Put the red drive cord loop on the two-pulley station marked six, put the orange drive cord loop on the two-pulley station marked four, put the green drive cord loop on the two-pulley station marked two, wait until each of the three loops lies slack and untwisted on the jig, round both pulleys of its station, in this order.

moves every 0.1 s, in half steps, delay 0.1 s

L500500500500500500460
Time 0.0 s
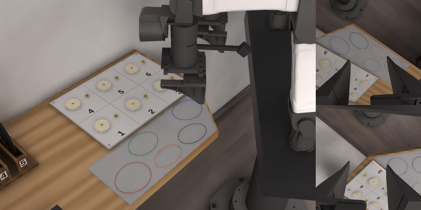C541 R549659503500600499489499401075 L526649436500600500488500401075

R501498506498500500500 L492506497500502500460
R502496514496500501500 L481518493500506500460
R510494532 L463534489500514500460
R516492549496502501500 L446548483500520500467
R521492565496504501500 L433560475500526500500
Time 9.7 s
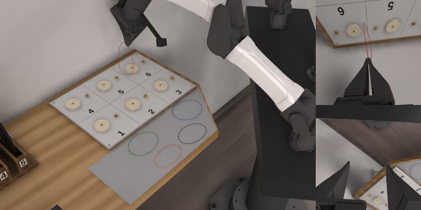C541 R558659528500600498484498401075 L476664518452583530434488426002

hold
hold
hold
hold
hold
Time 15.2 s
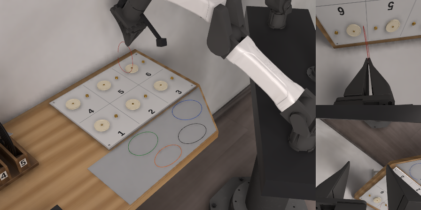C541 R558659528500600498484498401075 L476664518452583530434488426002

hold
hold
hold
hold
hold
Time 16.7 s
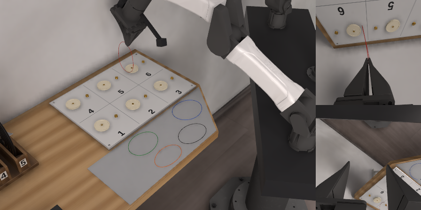C541 R558659528500600498484498401075 L476664518452583530434488426002

hold
hold
hold
hold
hold
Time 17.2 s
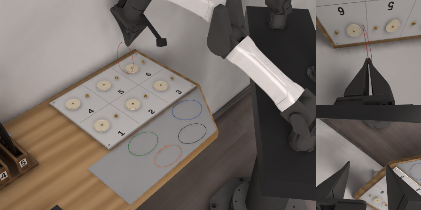C541 R558659528500600498484498401075 L476664518452583530434488426002

hold
hold
hold
hold
hold
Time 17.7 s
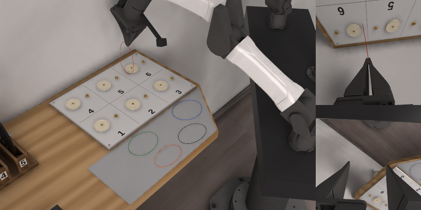C541 R558659528500600498484498401075 L476664518452583530434488426002

hold
hold
L499504504502500502500
L495508505503500504500
L497522508505500505500
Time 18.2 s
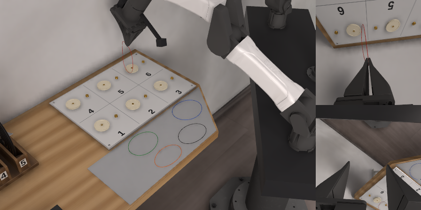C541 R558659528500600498484498401075 L475664518452582530434488426002

L500526518507502505500
L509526525508502503500
L520522535506502501500
L533532541502502498500
L539542544501502496500
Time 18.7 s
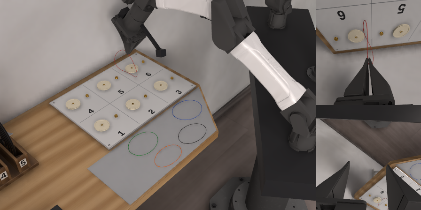C541 R558659528500600498484498401075 L477675522452582532433490426002

L539542544501502494500
L533540541
L525546538501502496500
L522552535501502494500
L522554535501502492500
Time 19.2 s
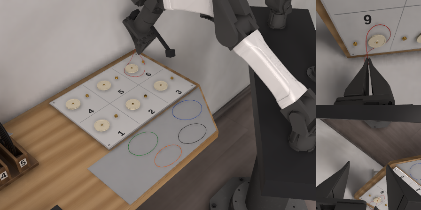C541 R558659528500600498484498401075 L485681532455582535431493428002

L521546537503502494500
L522532535503504496500
L522520529
L521518525502502498500
L522526519500500498500
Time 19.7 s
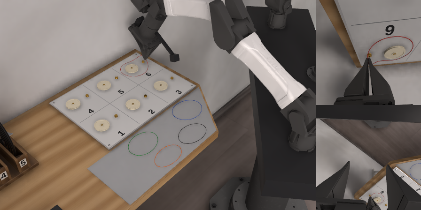C541 R558659528500600498484498401075 L490690538459584536429496429002

L519534507497500496500
L516540498
L511534495
hold
hold
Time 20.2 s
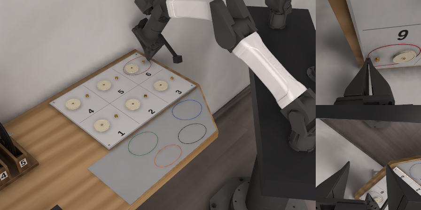C541 R558659528500600498484498401075 L492693540460584536429496430002

hold
hold
hold
hold
hold
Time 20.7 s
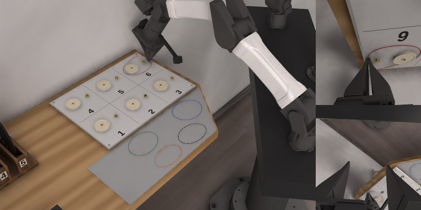C541 R558659528500600498484498401075 L492693540460584536429496430002

hold
hold
hold
L506516499
hold
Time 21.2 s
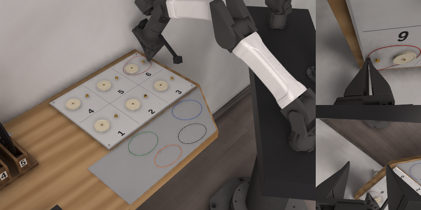C541 R558659528500600498484498401075 L492693540460584536429496430002

hold
hold
hold
hold
hold
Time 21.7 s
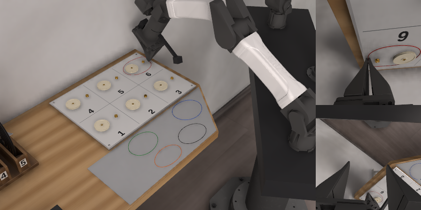C541 R558659528500600498484498401075 L492693540460584536429496430002

L506516499498500498507
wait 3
L506514499
L504504499
L502486500500500500506
L499474504
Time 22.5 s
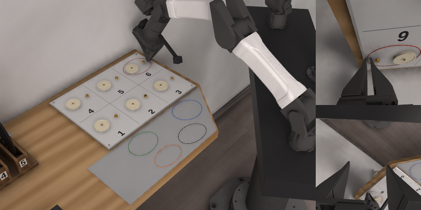C541 R558659528500600498484498401075 L492693540460584536429497429008

L496466503
L496458501
L499466492
L504478486
hold
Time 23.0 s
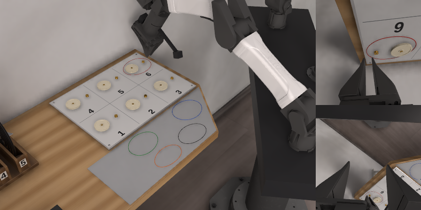C541 R558659528500600498484498401075 L492688539460584536429496429014

hold
L494480497502500502500
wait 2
L493476495
L494472485
L501466466500500500500
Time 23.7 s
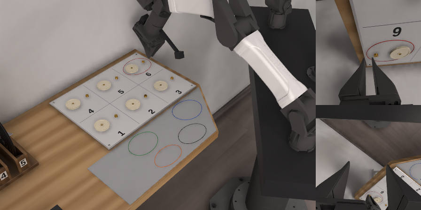C541 R558659528500600498484498401075 L493688538461585535429496429014

L507462444499500496500
L514458425495500493500
L523458406491500491500
L526464395491500489500
L527476389489500488500
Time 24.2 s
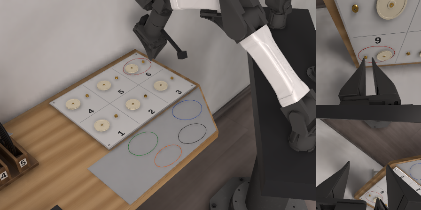C541 R558659528500600498484498401075 L495682524465588531429497429014

L527488389489500488500
L527498389490500487500
L529502387490500487500
L527502389490500487500
L529498389488500486500
